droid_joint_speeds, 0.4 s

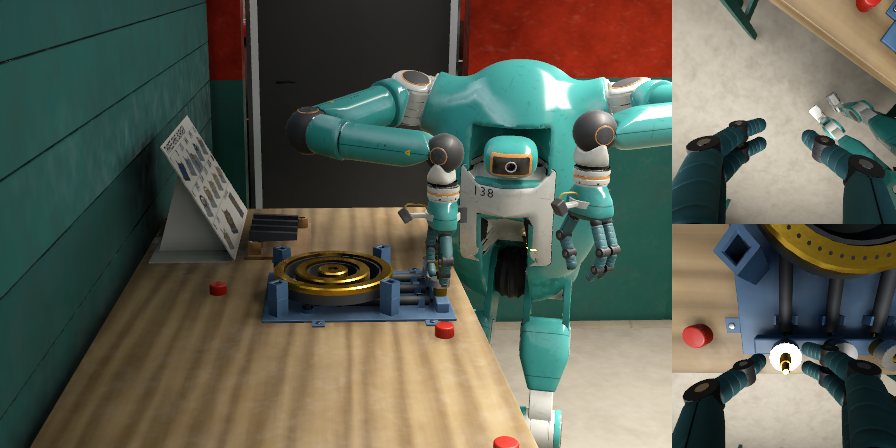R joints 82 47 -71 113 83 -88 -121, 389 -84 70, 0 0 -100, -92 -39 0, 38, tips 0 -28 145, 12 27 146, -12 27 146. L joints 91 60 -75 102 -84 86 -72, 461 179 137, 0 0 -100, -67 -74 0, 38, tips 0 28 145, 12 -27 147, -12 -27 146. Torso joints 482. Base. Camera 1945 223 628, -91 -30 -28, -32 95 0

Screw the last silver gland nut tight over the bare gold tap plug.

[0.04, 0.00, -0.11, 0.00, -0.01, 0.09, -1.53, 0.79, 0.000, 0.017, 0.000, 0.000, -0.019, 0.000, 0.000, -0.017, 0.000, 0.00, 0.00, 0.00, -0.01, 0.00, 0.00, 0.00, 0.70, 0.000, 0.000, 0.000, 0.000, 0.000, 0.000, 0.000, 0.000, 0.000, 0.000, 0.000, 0.000, 0.000]
